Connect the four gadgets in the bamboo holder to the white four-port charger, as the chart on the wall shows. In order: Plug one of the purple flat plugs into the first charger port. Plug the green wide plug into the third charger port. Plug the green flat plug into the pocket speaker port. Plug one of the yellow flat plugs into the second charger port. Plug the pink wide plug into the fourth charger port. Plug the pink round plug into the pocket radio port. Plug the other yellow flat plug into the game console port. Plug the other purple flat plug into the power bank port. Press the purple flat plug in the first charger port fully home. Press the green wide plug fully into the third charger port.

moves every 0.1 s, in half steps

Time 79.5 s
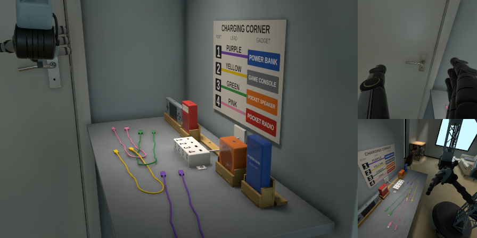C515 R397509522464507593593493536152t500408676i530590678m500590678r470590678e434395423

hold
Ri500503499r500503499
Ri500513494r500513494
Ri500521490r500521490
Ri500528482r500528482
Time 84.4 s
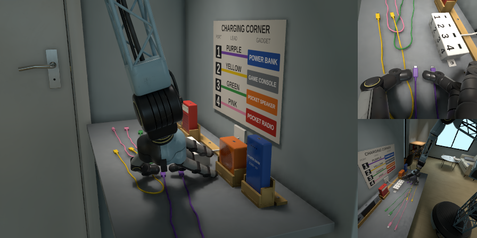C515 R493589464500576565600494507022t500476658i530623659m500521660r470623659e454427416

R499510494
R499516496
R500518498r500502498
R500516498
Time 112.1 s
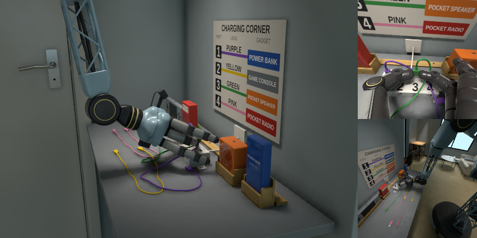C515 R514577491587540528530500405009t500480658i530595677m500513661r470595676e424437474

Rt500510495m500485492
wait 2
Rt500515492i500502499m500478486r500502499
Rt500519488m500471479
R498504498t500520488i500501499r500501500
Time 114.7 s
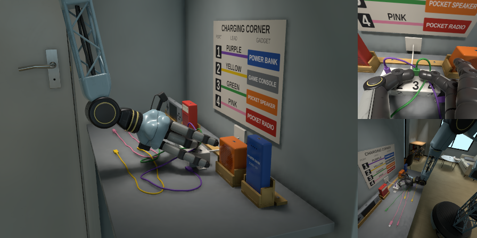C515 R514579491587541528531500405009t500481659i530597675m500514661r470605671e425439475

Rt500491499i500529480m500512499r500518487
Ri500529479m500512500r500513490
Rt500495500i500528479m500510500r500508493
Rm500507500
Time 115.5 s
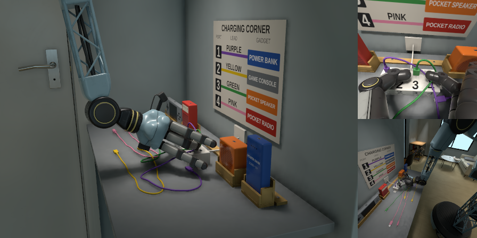C515 R513579491587541528530500405032t500473657i530622659m500529660r470625657e424439475

R450484484m500498501
R434474477m500498500
R421458473i500503497m500497500e476450503
R417444472m500497500
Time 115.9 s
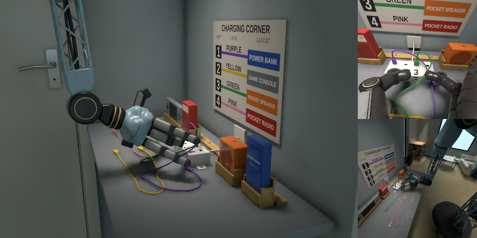C515 R501574487587541528531500405030t500473658i530624658m500527660r470625657e421432476

R419436472
R423442475i500503497
R439454480
R456468487
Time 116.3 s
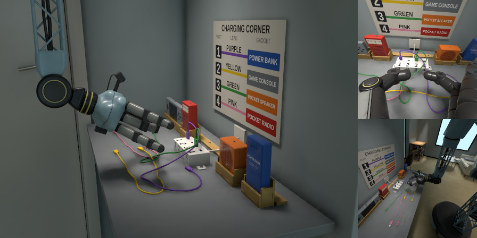C515 R485563482587541528531500405028t500473658i530622659m500524660r470625657e414420476

R476484493
hold
hold
hold
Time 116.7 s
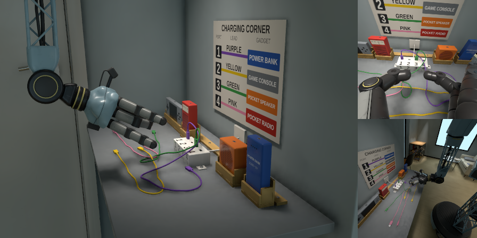C515 R482561481587541528531500405028t500473658i530622659m500524660r470625657e412418476

hold
R500498518503502505500t500501500i500503497m500499500
R499498537506504511500i500502498m500497499r500499501
R498496549512508520500t500503499i500499500m500494498r500495504
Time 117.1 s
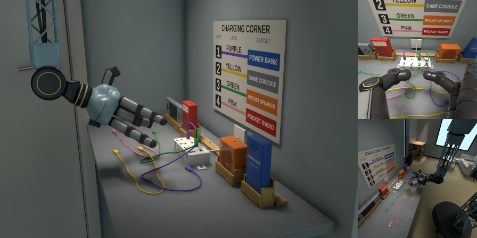C515 R482561486585544528529504404026t500474658i530621660m500523660r470625657e412416476

R496496548518512527500t500501500i500503497m500499500r500500501
R498494547521514532500i500505496r500501499
R497494546521514532500i500503497m500503501
R497494546519514533500i500505496
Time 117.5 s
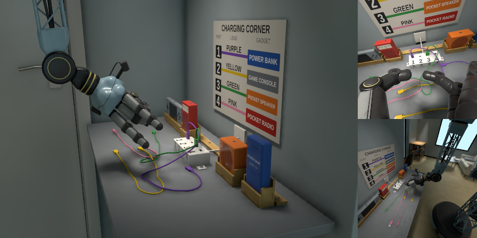C515 R482560495578557527516523404024t500475658i530622659m500522660r470624657e412408469

R499494545519516533500
R499496545519516533500
R498496547519516533500
R499494547519516531500
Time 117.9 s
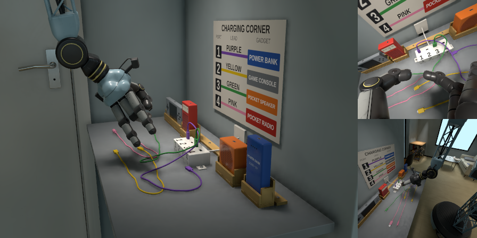C515 R481560505567569526498537407025t500475658i530625657m500523660r470625657e414401462

R498494549521516530500
R498496549521516530500
R500498549519516531500
R500496549519518531500
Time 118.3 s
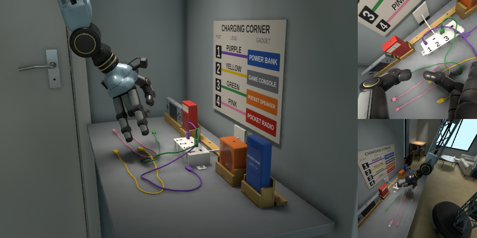C515 R481559514555578529479547414025t500475658i530625657m500523660r470625657e416399457

R498496551519518531500
R498496551521518530500
R500498551520518529500
R500498551518520529500
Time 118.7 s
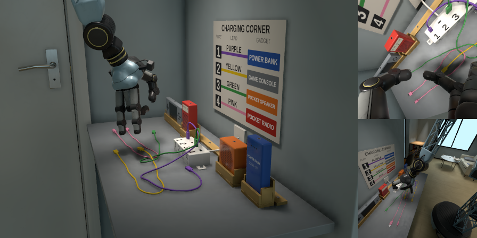C515 R480559525543584533458551425025t500475658i530625657m500523660r470625657e419400455

R498498551518520529500
R497498554520520529500
R500498551520522527500
R500498551518522527500
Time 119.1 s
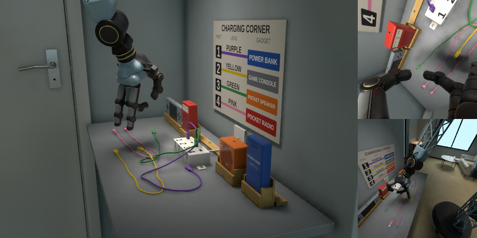C515 R480559535532587538437549440025t500475658i530625657m500523660r470625657e419402457

R495498556518522527500
R499500553517524525500
R500504551517524525500
R498510551515526525500
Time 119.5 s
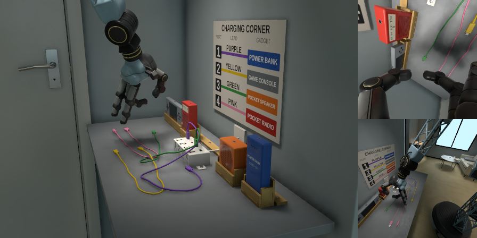C515 R479559546522587544420542458025t500475658i530625657m500523660r470625657e417406463

R498516549515526525500
R497526544513526526500
R501534535512526526500
R499542527508526527500
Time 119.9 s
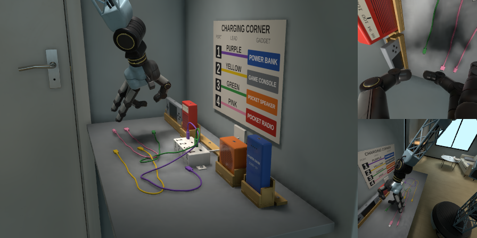C515 R479565555515587548407529477025t500475658i530625657m500523660r470625657e416414470

R499544523506526527500
R500548512506528527500
R501550506504528528500
R502552502502526530500
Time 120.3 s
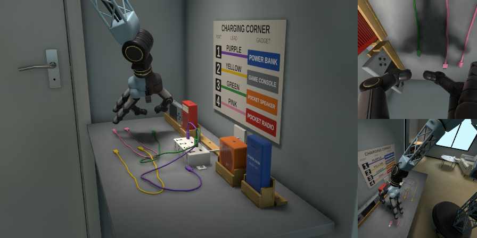C515 R479575557507588548401510496025t500475658i530625657m500523660r470625657e416424477

R502554502502522528500
R502552500501514522500
R504544499499506516500
R502524500
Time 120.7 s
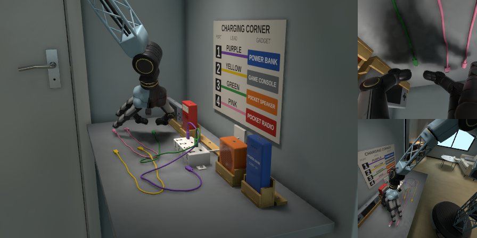C515 R479584558497588547400494505025t500475658i530625657m500523660r470625657e418436480

R500510500
hold
hold
hold
R502508498500502500500
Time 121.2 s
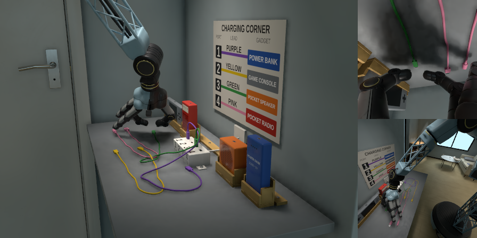C515 R479585558497588547400494505025t500475658i530625657m500523660r470625657e418437480

R503518495
R503526495500502500500
R505524497500502500500
R504522497e511518496
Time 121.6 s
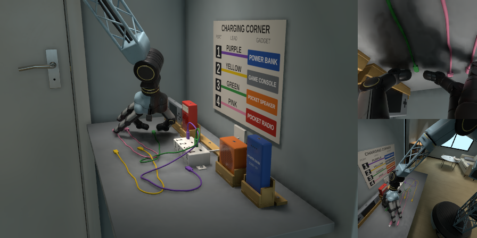C515 R479589557498588547400494506025t500475658i530625657m500523660r470625657e420441480

R502522498
R500518498
R498514498
R496514499t500502500m500498500
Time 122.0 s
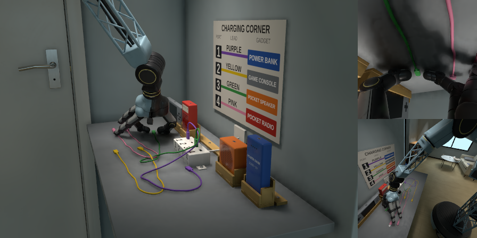C515 R480591557497588547400493507025t500475657i530627655m500523660r470625657e421443480

Rt500505501m500495500
Rt500504501
Rm500495500
Rt500502501m500495500
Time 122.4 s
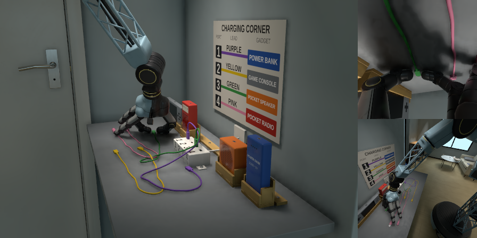C515 R480592557497588547401493507017t500479657i530627655m500519660r470625657e421443480

Rt500502501m500495500
Rt500503501m500495500
Rt500503501m500495500
Rt500503501m500495500
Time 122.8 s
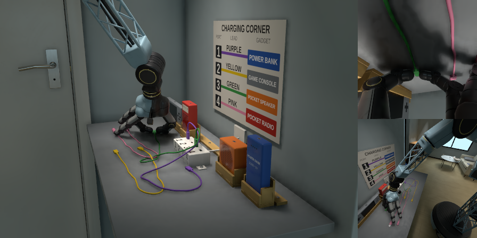C515 R480592557497588547401493507009t500481657i530627655m500513660r470625657e421443480

Rt500500501m500498500
Rt500501500i500497503m500497498r500498501
Rt500503499i500493506m500494497r500493506
Ri500493507r500493506
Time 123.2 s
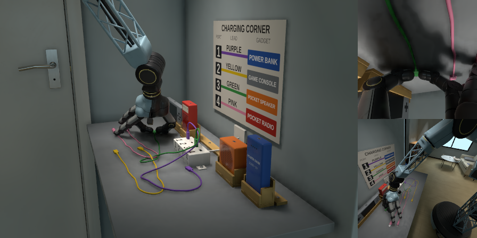C515 R480592557497588547401493507007t500481657i530627655m500512660r470622658e421443480

Ri500492507r500492506
Rr500492506
Rr500492506
Rr500492505
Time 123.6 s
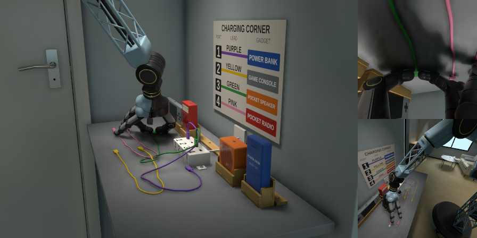C515 R480592557497588547401492507007t500481657i530626656m500511660r470613666e421443480

Rr500492505
R496506499t500504499m500493496r500492505
R496494499t500505499m500492496r500492505
R496478501501502496500t500505498i500493506r500492504
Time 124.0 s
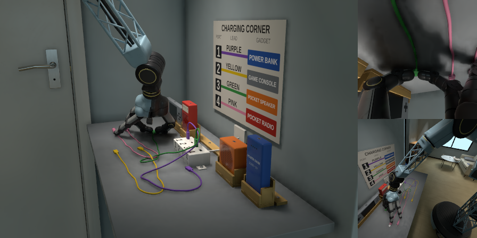C515 R479591557496588547401492507006t500481658i530624657m500510660r470604672e420442480

R498460500501510494500i500493506m500492496r500493504
R490454500501520496500t500506497i500492506r500494503
R475460499500530498500t500504498i500492506m500494497
R463476499500534500500t500505498i500492506m500493497
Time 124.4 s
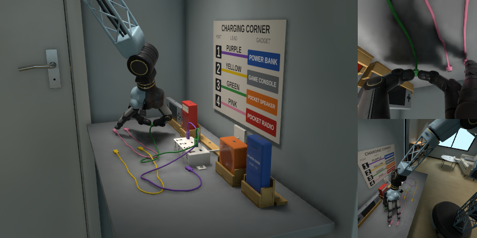C515 R478584556504588547402494520006t500482658i530615665m500510660r470596676e417433480

R457488501500536500500i500492505
R454502497500538500500i500492505m500492496r500499500
R457512499500538498500i500492505e505480487
R465522497498532498500i500492505
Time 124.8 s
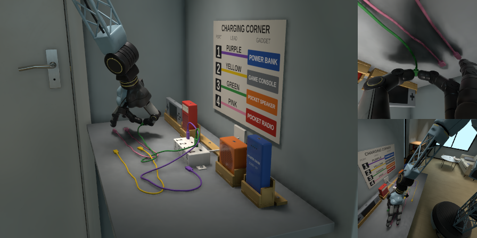C515 R469583557516588545410494544005t500482658i530606671m500510660r470595676e414426479

R479530496498522500500t500506497i500492504e492512512
R489536498498516500500e468524535
R496538499500510500500e465530540
R504538501t500505497i500494503m500493496
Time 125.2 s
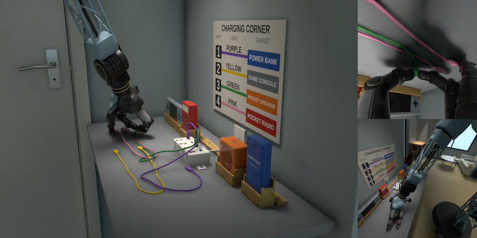C515 R466589556520588543417493555005t500482658i530606671m500510660r470595676e413429481

R504528501t500502499i500498501m500497498
Rt500499500i500501500m500500501
Rm500501500
R499516504494500491500i500498502
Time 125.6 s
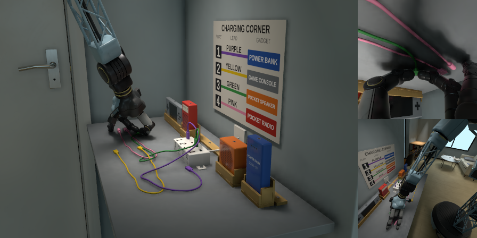C515 R467591556519588544418490556006t500481658i530613666m500510661r470595676e416431480

Rt500498500m500502500
Rt500497500i500494504m500503500
Rt500494500i500495503m500507500r500505497
Rt500494500i500502499m500510500r500516492
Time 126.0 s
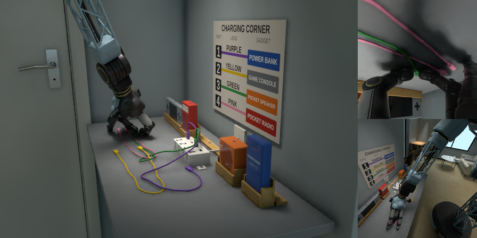C515 R466591556519588544418490556012t500479658i530614666m500514661r470595676e415431480

Rt500496500i500505496r500517491
Rt500499500i500508494r500520487
Ri500505496r500515489
Ri500506494m500500499r500512490
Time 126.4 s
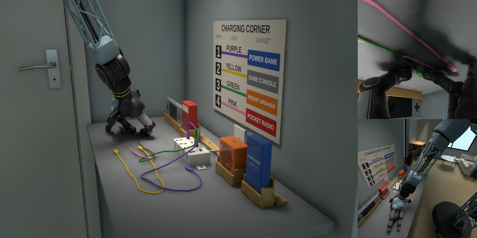C515 R466591556521588542417492556023t500476657i530623658m500522661r470617663e413431482

Rt500500501i500504496r500508494
Ri500504496
R498500502i500505495
R498492502i500504497
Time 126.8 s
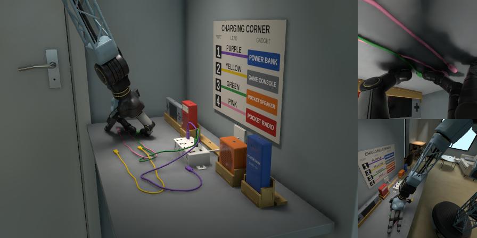C515 R466591556522588542417494556022t500476657i530626656m500521660r470625657e411431484

R501476504t500501501i500504496
R502462502i500499501
R502466500
R500484498i500496504
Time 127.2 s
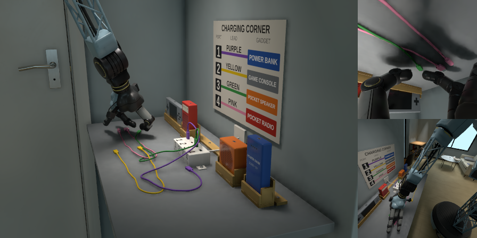C515 R467586556522588542417494556021t500477658i530627655m500521660r470625657e412427481

R498496502
hold
hold
hold
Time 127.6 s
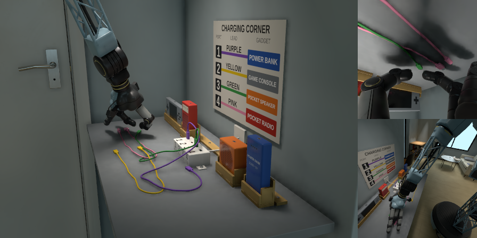C515 R466585556522588542417494556021t500477658i530625657m500521660r470625657e412426480

R500484500502504502500
R500468500505510505500
R500462498508520509500
R499472496509530514500
